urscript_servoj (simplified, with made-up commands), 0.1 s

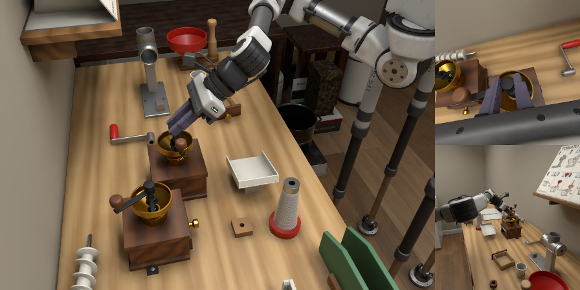R joints 69 105 -84 119 -120 69 75, 816 -96 182, 73 -18 -66, -25 -97 -1, 21. Torso joints 617. Camera 1043 549 714, -35 -67 -66, -89 46 0
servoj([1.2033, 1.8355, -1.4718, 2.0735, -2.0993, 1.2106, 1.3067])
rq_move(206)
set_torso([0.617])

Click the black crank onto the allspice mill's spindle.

servoj([1.2019, 1.8296, -1.4804, 2.0763, -2.1088, 1.2093, 1.3120])
rq_move(158)
